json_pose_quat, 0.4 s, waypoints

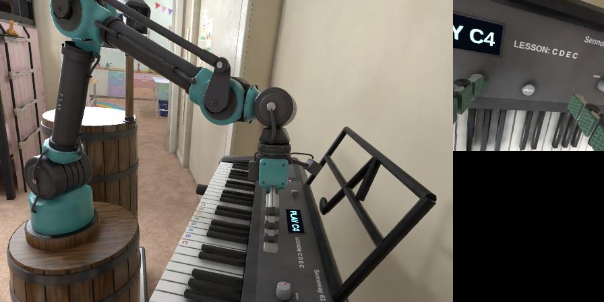R 652 420 979, 23 1 -97, 86 -47 20, 116. Camera 1050 158 1303, -89 33 -31, 31 94 11
{"arm": {"position": [0.652, 0.420, 0.979], "rotation": [0.056, 0.852, 0.511, 0.104], "gripper": 0.116}}

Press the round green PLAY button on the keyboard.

{"arm": {"position": [0.652, 0.419, 0.985], "rotation": [0.059, 0.851, 0.510, 0.105]}}
